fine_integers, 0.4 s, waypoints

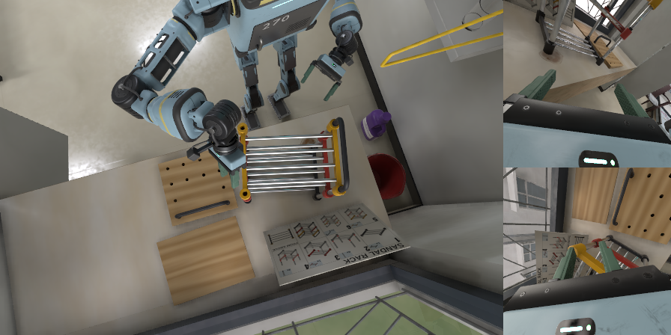R 509 -390 374, 51 -21 -84, -85 -30 -44, 44. L 286 52 113, 50 -83 -24, -74 -55 37, 110. Base. Camera 632 -371 1190, -15 6 -99, 41 91 -1
50919,-38957,37373,-22694,17587,-8231,4378,28564,5219,11308,18915,-6202,11764,11000,0,0,0

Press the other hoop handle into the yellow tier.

48974,-52524,32537,-19507,22340,-8596,4378,28559,5218,11293,18920,-6200,11762,11000,4,-20,0
